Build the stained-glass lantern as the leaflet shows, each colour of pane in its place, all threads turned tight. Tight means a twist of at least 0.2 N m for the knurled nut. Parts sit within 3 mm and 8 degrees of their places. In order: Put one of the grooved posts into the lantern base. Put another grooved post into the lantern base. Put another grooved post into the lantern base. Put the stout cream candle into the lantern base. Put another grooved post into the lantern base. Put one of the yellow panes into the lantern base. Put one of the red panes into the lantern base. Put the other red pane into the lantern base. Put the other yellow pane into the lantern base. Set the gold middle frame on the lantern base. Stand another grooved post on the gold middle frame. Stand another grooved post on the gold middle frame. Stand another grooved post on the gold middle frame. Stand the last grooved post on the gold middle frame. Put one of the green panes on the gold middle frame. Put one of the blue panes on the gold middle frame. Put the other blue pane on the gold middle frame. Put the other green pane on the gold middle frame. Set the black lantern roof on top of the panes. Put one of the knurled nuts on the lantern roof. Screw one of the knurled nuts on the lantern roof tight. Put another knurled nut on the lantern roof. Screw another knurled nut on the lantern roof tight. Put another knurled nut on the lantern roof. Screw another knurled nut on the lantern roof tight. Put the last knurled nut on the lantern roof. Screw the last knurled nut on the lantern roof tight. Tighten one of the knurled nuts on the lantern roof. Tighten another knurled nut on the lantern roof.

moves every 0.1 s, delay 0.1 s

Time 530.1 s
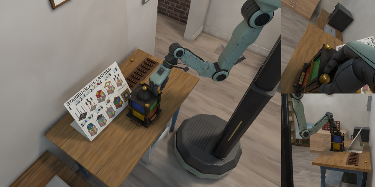C553 R529762462499600500423499436014t513534649i528579651m508554584r487550575e621752492

Rt498509499i503492499
Rt505509499i497491498
Rt507509499i494491498
Rt508505500i495493498
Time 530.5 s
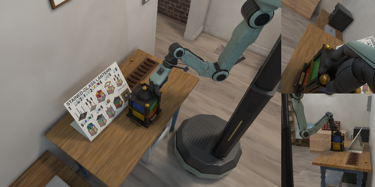C553 R529762462499600500423499436000t505544648i537569650m508554584r487550575e621752492

Rt508504500i495494498
Rt509504500i495495498
Rt510504499i494495498
Rt510503498i493495497
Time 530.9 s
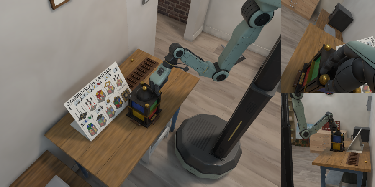C553 R529762462499600500423499436000t507544649i533571651m508554584r487550575e621752492

Rt511504498i493494497
Rt511506498i493493497
Rt510507498i495492498
hold
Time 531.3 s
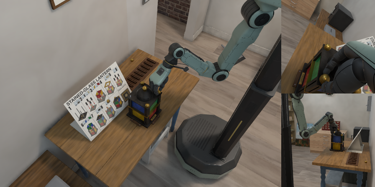C553 R529762462499600500423499436008t516538649i524575650m508554584r487550575e621752492

Rt503499500i498501500
Rt502496500i499503500
Rt501496499i499504499
Rt495497499i504502499
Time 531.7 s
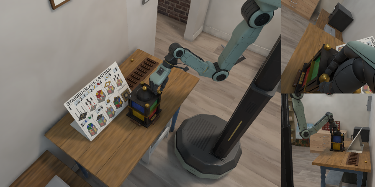C553 R529762462499600500423499436012t521535649i520578651m508554584r487550575e621752492

Rt488501500i511499500
Rt483506500i515494500
Rt486509500i513492500
Rt494509500i506492500
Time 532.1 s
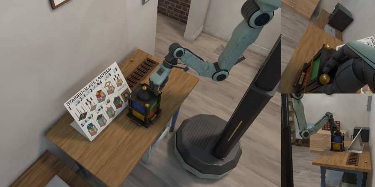C553 R529762462499600500423499436012t509535649i532577650m508554584r487550575e621752492

Rt503509500i499492499
Rt508510499i495491498
Rt509506499i495493498
Ri495494498
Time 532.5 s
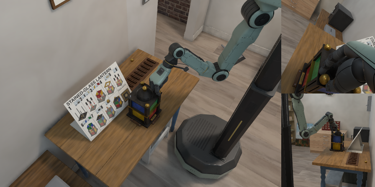C553 R529762462499600500423499436000t505545649i536569650m508554584r487550575e621752492

Rt508504500i495494498
Rt509504499i494495498
Rt510504499i493495498
Rt512504498i493494497
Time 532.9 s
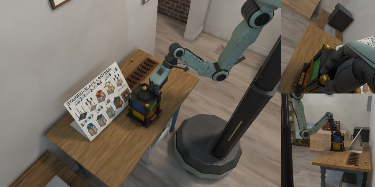C553 R529762462499600500423499436002t507542649i533572651m508554584r487550575e621752492

Rt512506498i494493497
Rt511507497i494492497
R501500500t509509497
R501500500t504500500i497500500
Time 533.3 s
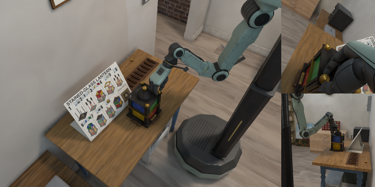C553 R529762462499600500423499436009t517537649i524575651m508554584r487550575e621752492

Rt503498500i499503500
Rt502496500i499504500
Rt498497500i501503500
Rt490499500i508500500
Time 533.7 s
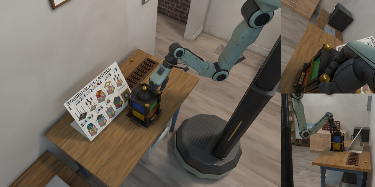C553 R529762462499600500423499436013t522535649i520578651m508554584r487550575e621752492

Rt484504500i514496500
Rt484508500i515492500
Rt491509499i509492499
Rt500509499i501492499
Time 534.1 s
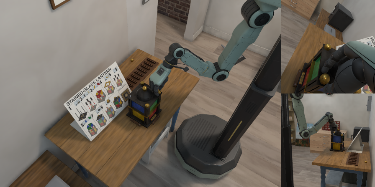C553 R529762462499600500423499436009t506537649i535576651m508554584r487550575e621752492

Rt506510499i496491498
Rt508509499i495491498
Rt507505500i495493498
Rt508504500i495494498
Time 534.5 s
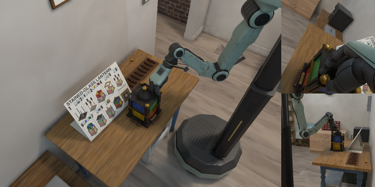C553 R529762462499600500423499436000t505545648i536569650m508554584r487550575e621752492

Rt509503499i495495497
Rt511503499i494495498
Rt511503498i493495497
Rt511504498i493494497
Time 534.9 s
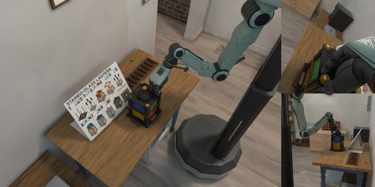C553 R529762462499600500423499436002t509542649i532572651m508554584r487550575e621752492

Rt510506498i493493497
Rt509508498i495492498
Rt507509498
Rt503498500i498501500
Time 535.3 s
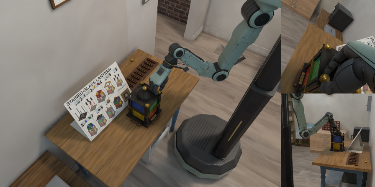C553 R529762462499600500423499436009t519537649i522576650m508554584r487550575e621752492

Rt502495500i499504500
Rt500496500
Rt494498500i506502500
Rt486502500i512498500
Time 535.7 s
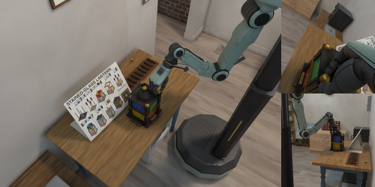C553 R529762462499600500423499436014t521534649i520579651m508554584r487550575e621752492

Rt483507500i515493500
Rt488509499i512491499
Rt496509499i504492499
Rt504509499i498492498
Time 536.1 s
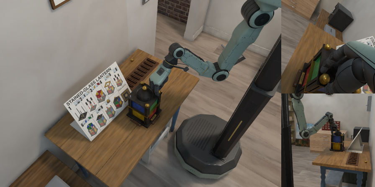C553 R529762462499600500423499436006t504539649i537573651m508554584r487550575e621752492

Rt507509499i494491498
Rt508505500i495493498
hold
Rt508504500i495494498
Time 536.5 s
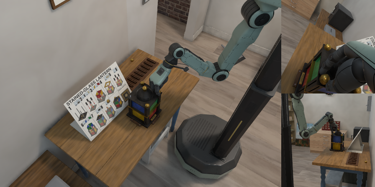C553 R529762462499600500423499436000t505545648i535570650m508554584r487550575e621752492

Rt510503499i494495498
Rt511503498i493495497
Rt512504498i493494497
Rt512506498i493493497
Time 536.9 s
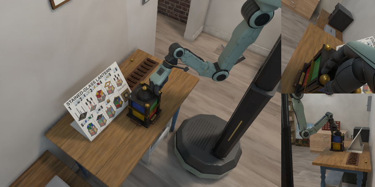C553 R529762462499600500423499436004t510541649i530573651m508554584r487550575e621752492

Rt511508498i494492498
hold
Rt504500500i498500500
Rt502497500i499503500
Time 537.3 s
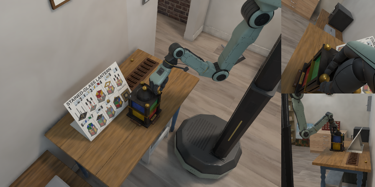C553 R529762462499600500423499436009t520537649i521576651m508554584r487550575e621752492

Rt501496499i499504499
Rt497497499i503503499
R500500500t490500500i510500500
Rt484505500i515495500
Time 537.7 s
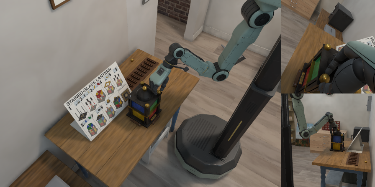C553 R529762462499600500423499436014t520534648i521580650m508554584r487550575e621752492

Rt485508500i514492500
Rt492509500i507492500
Rt501509500i500491499
Rt507510499i495490498
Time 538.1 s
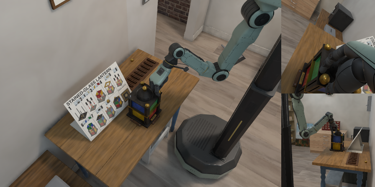C553 R529762462499600500423499436004t503540649i538573650m508554584r487550575e621752492

Rt507508499i494491498
Rt507503500i495494499
Rt507503500i495495498
Rt509502499i495495497
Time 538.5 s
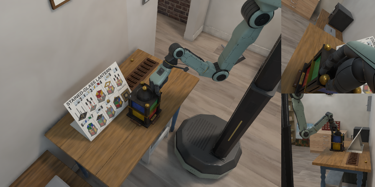C553 R529762462499600500423499436000t506545649i535569651m508554584r487550575e621752492

Rt510503499i494495497
Rt511503498i493495497
Rt511505498i493494497
Rt511506498i494492498
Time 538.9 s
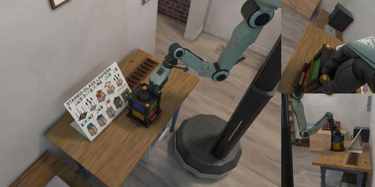C553 R529762462499600500423499436005t512540649i529574651m508554584r487550575e621752492

Rt509508498i495491498
Ri498491498
Rt503498499i499502499
Rt502495499i500504499
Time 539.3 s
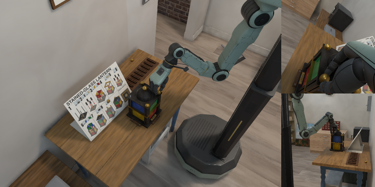C553 R529762462499600500423499436009t520537649i521576651m508554584r487550575e621752492

Rt499496500
Rt492498500i506501500
R500500500t485503500i513497500
Rt484508500i516493500
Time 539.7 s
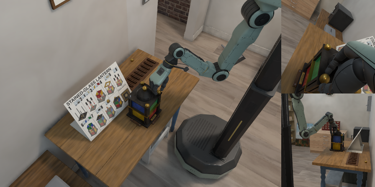C553 R529762462499600500423499436015t518533649i523580650m508554584r487550575e622752492

Rt489509500i510492500
Rt498509500i503492500
Rt505510499i496491498
Rt508509499i494490498
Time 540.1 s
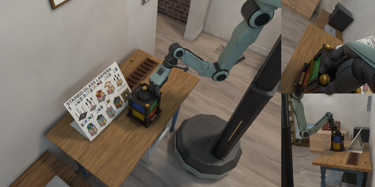C553 R529762462499600500423499436002t503542649i538571650m508554584r487550575e621752492

Rt508505500i495493499
Rt508504500i496494498
Rt509504499i495495497
Rt510504499i494495497
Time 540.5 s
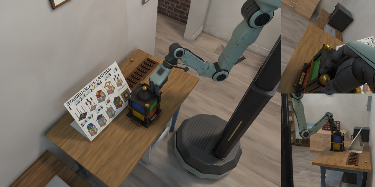C553 R529762462499600500423499436000t506544649i535570651m508554584r487550575e621752492

Rt511504498i493495497
Rt512505498i493494498
Rt511506497i493493497
Rt510508498i494492498
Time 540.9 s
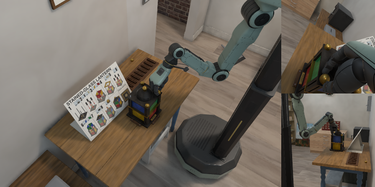C553 R529762462499600500423499436007t513539649i528575651m508554584r487550575e622752492

Rt508509498
Rt504499500i498501500
Rt502496500i499504500
Rt501496499
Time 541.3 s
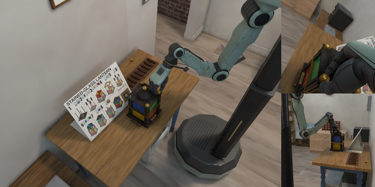C553 R529762462499600500423499436010t520537649i521576651m508554584r487550575e622752492

Rt495498499i504502499
Rt488501500i511499500
Rt484506500i516495500
Rt486508500i514492500
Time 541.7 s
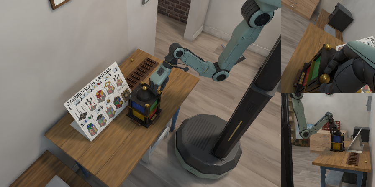C553 R529762462499600500423499436014t515533648i526579650m508554584r487550575e622752492

Rt494509500i506492499
Rt502509500i498491499
Rt507510499i494490498
Rt508506500i494493499
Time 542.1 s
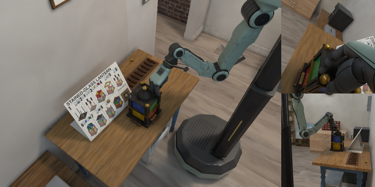C553 R529762462499600500423499436000t504543649i538570650m508554584r487550575e621752492

Rt508504500
Ri495495498
Rt509504499i495495497
Rt511504498i494495497
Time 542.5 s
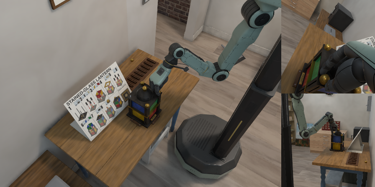C553 R529762462499600500423499436000t507543649i534571651m508554584r487550575e621752492

Rt511504498i493494497
Rt512506497i493493497
Rt511507497i494492497
hold
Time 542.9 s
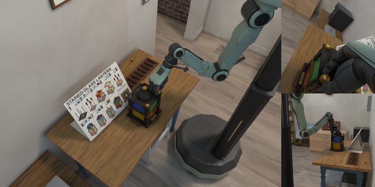C553 R529762462499600500423499436008t514538649i526575651m508554584r487550575e621752492

Rt504500500i497500500
Rt503498500i499503500
Rt502496500i499505500
Rt499497500i502503500
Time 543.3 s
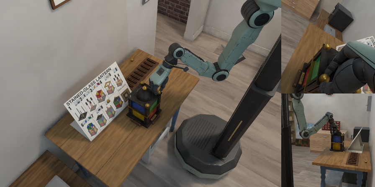C553 R529762462499600500423499436011t520536649i521577651m508554584r487550575e622752492

Rt491499500i508500500
Rt485504500i514496500
Rt484508500i515492500
Rt490509500i508492500
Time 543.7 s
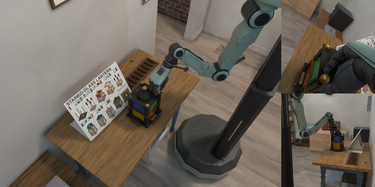C553 R529762462499600500423499436013t512534649i530578651m508554584r487550575e622752492

Rt499509500i501491499
Rt506510499i495491498
Rt508509499i494491498
Rt507504499i495494498
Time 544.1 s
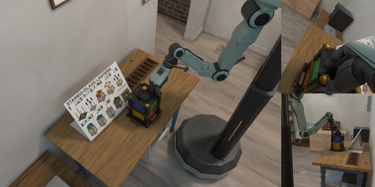C553 R529762462499600500423499436000t505545649i537569650m508554584r487550575e621752492

Rt508504500
Rt509503499i495494497
Rt510504498i494495497
Rt511504498i493495497
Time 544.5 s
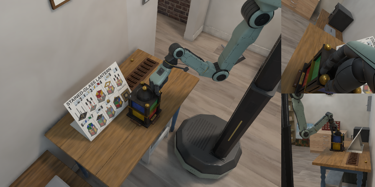C553 R529762462499600500423499436001t507543649i534571651m508554584r487550575e621752492

Rt511505498i493494497
Rt511507498i493493498
Rt510508498
hold
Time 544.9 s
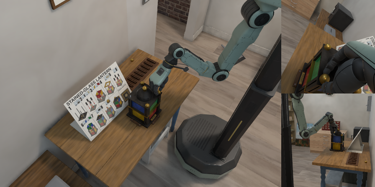C553 R529762462499600500423499436008t516538649i524575651m508554584r487550575e622752492

Rt504499500i499501500
Rt503496500i499504500
Rt501496499
Rt494498499i505502499
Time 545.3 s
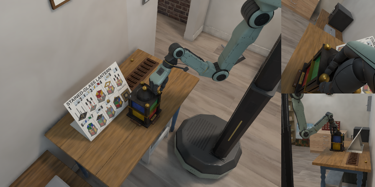C553 R529762462499600500423499436012t521535649i521578651m508554584r487550575e622752492

Rt486502500i512498500
Rt483507500i515494500
Rt488509500i512492500
Rt496509500i504492499
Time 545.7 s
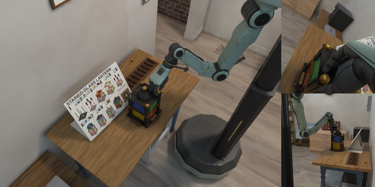C553 R529762462499600500423499436011t508536649i533577651m508554584r487550575e622752492

Rt504509499i498491498
Rt507509499i494490498
Rt508505500i495493499
Rt508504500i495494498
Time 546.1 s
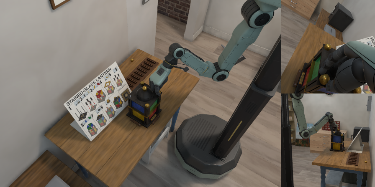C553 R529762462499600500423499436000t505545648i536569650m508554584r487550575e621752492

Rt509504499i495495497
Rt509504499i494495497
Rt510504498i493495497
Rt511505498i493494498
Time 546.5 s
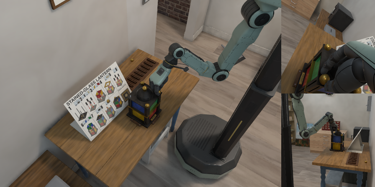C553 R529762462499600500423499436003t508542649i532572650m508554584r487550575e621752492

Rt511506498i493493498
Rt511508498i495492498
hold
Rt504499500i498500500
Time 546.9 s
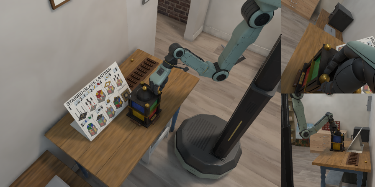C553 R529762462499600500423499436009t517538649i523576651m508554584r487550575e622752492

Rt503496499i499503499
Rt502496499i499504499
Rt497497500i502503500
Rt489500500i509500500
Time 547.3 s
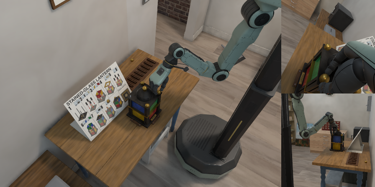C553 R529762462499600500423499436013t522534648i521579650m508554584r487550575e622752492

Rt484505500i515495500
Rt485509500i515492500
Rt492509500i507492500
R500500500t501509500i499491499
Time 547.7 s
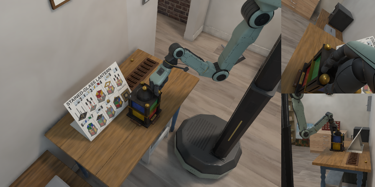C553 R529762462499600500423499436009t505537649i536575651m508554584r487550575e622752492

Rt507510499i495490498
Rt508508499i495491498
Rt508504499i496494498
Ri495495498
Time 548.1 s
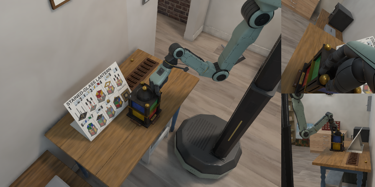C553 R529762462499600500423499436000t505545649i536569651m508554584r487550575e622752492

Rt509503499i494495497
Rt510504499i493495498
Rt511505498i493494497
Rt511506498i493494497
